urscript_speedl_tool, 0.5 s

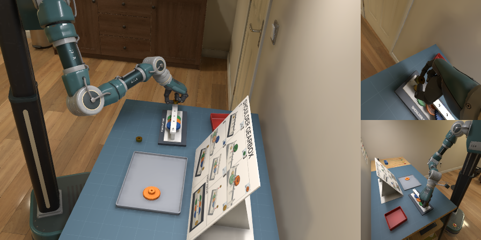R 30 738 1196, 0 100 0, 95 0 30, 10, tips 16 29 106, 20 64 108, 6 44 65, -10 40 58, -21 41 52. Base. Camera 801, 4 57 82, 100 -7 0

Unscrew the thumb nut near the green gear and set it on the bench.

speedl(in_tool([0.003, 0.005, 0.000, 0.00, -0.01, -1.81]), a=5)
rq_move(255)
set_thumb([0.000, 0.000, 0.000])
set_index([0.000, 0.000, 0.000])
set_middle([0.000, 0.002, -0.003])
set_ring([-0.001, 0.002, -0.002])
set_little([0.000, 0.001, -0.003])
set_base([0.000, 0.000, 0.000])
